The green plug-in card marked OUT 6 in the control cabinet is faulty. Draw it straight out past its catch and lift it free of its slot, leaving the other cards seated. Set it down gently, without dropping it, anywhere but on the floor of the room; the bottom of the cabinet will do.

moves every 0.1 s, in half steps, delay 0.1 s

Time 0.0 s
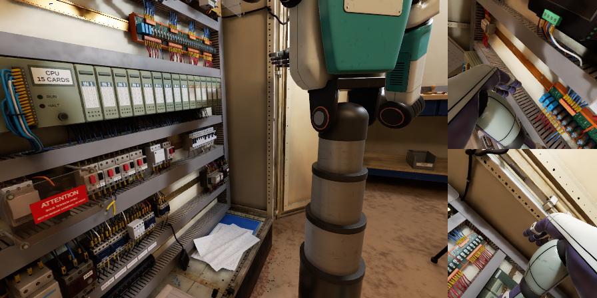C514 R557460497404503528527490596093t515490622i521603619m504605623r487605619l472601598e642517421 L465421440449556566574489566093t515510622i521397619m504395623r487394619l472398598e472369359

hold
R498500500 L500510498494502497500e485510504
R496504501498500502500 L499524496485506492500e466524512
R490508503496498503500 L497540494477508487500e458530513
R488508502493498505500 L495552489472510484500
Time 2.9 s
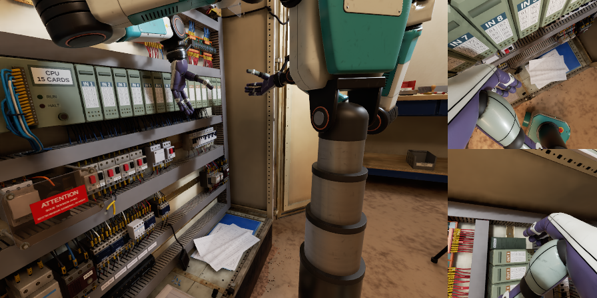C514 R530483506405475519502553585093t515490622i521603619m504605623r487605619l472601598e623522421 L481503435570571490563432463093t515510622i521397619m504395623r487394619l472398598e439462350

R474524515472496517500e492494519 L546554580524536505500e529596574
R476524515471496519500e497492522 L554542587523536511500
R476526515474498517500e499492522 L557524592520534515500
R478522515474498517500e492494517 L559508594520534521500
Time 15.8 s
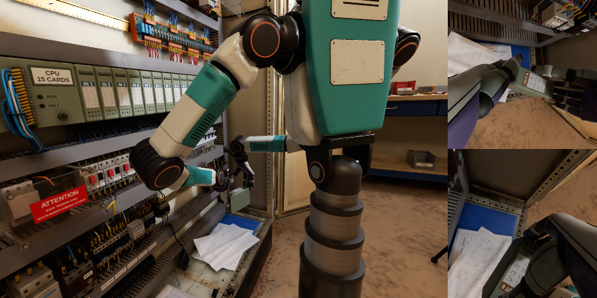C514 R514611494462590479570543557093t515490622i521603619m504605623r488605619l472602598e584543447 L513604470583526549549425455026t556396574i527359591m504351598r483358592l461380581e460537367

R487550476i500488503r500497501e494552487 L543524511e485532538
R487548474e493552489 L543520511m501502502e483530538
R487546476i500489503e493552489 L543518513e483530536
R485546476e493552489 L541520513509516489500e481530536
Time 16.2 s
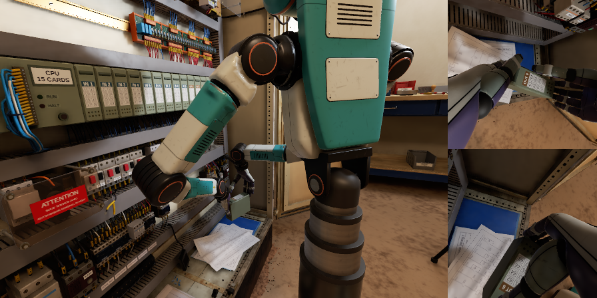C514 R514620494462590479570543557093t515490622i521602619m504605623r487605619l472602598e584554447 L513613470583526549550425456026t556396574i527359591m504351598r483358592l461380581e460547367

R485548476m501477502e493554489 L543524511i506526521e481532538
R487548476i500490503e494556487 L543524511m501502503e481534538
R487546476e494556487 L543520511e481534536
R485548476e492554487 L541522513m501502502e481534536
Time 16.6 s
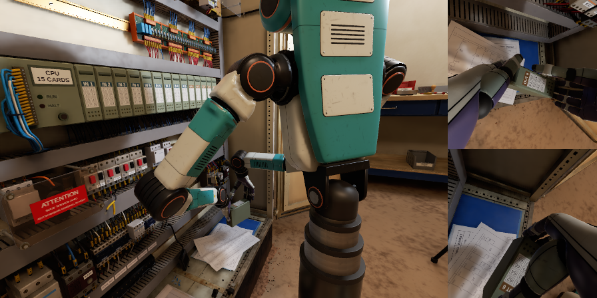C514 R514628494462590479570543557093t515490622i521603619m504605623r488605619l472602598e584565446 L513622470583526548549425456026t556396574i527359591m504351598r483358592l461380581e460556366

R487550474i499490503e492554485 L541524513m501501501e481534536
R487548474e492554485 L541522513e481534536
R487546476i499490503e492554485 L540520515e479534536
R487548476i499490503e490554485 L541522513e479534536
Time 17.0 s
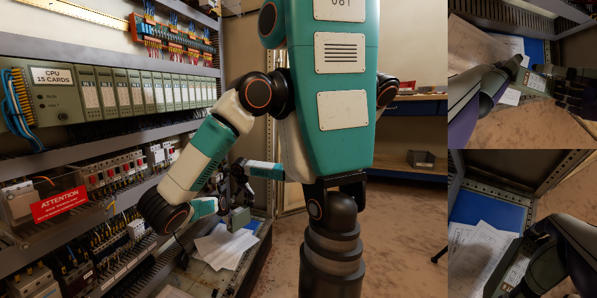C514 R514637494462590479570543557093t515490622i521603619m504606623r488606619l472602598e584576445 L513631470583526548549425456026t556396574i527359591m504351597r483358592l461380581e461566365

R487550476r500496502e490554483 L541522513e479534536
R487548476i500491503m500476501e488554480 L540522515e481536536
R487546476e488554480 L538520515511514489500e481536536
R485540476e488552480 L538516515e478534533
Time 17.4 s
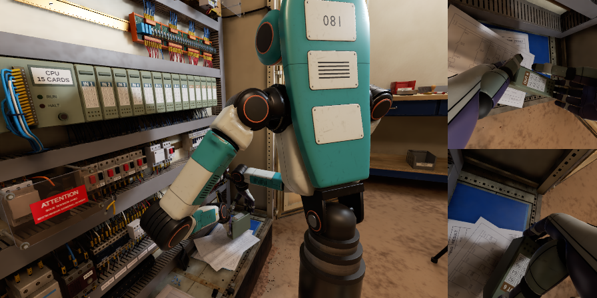C514 R514646494462590479570543557093t515490622i521603619m504606623r488606619l472602598e583588443 L514639470583526548549425456026t556396574i527359591m505351597r483358592l461380581e462576365

R485532478m500475501e486548480 L538508515e478530532
R487524478496498503500e487534476 L538498515i506525520m500501501e478518532
Rr500496501e485516476 L538490515511516489500e480506534
Le477496535
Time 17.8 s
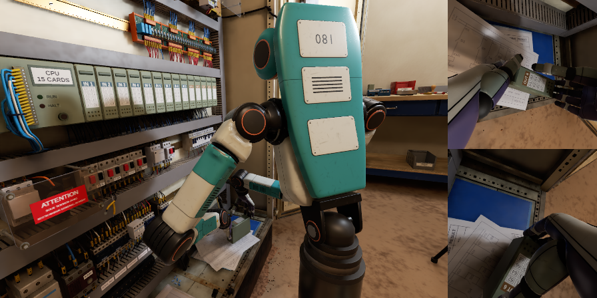C514 R514652495462590479570543558093t515490622i521603619m504606623r488606619l472602598e582597441 L514645470583526549550425456026t556396574i527359591m504351597r483358592l461380581e462583364

Li506526521
hold
Rm500474501 L537484513
Li506527522
R487512476 L539486513509514491500
